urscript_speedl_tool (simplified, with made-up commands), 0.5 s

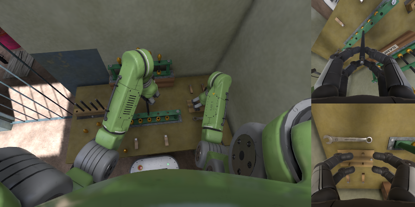R 273 765 346, 0 100 -1, -99 0 -14, 41, tips 19 -28 131, 18 29 131, -18 28 131, -18 -28 131. L -30 570 307, 9 99 12, -78 0 62, 5, tips 18 9 146, 18 -12 146, -18 -5 145, -18 5 145. Base. Camera 883, 0 90 43, 100 0 0

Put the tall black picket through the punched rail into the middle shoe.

right: speedl(in_tool([0.000, 0.000, 0.000, 0.00, 0.00, 0.00]), a=5)
right: rq_move(173)
right: set_thumb([0.000, 0.000, 0.000])
right: set_index([0.000, 0.000, 0.000])
right: set_middle([0.000, 0.000, 0.000])
right: set_ring([0.000, 0.000, 0.000])
left: speedl(in_tool([0.008, 0.002, 0.048, 0.00, 0.00, 0.00]), a=5)
left: rq_move(255)
left: set_thumb([0.000, 0.000, 0.000])
left: set_index([0.000, 0.000, 0.000])
left: set_middle([0.000, 0.000, 0.000])
left: set_ring([0.000, 0.000, 0.000])
set_base([0.000, 0.000, 0.000])
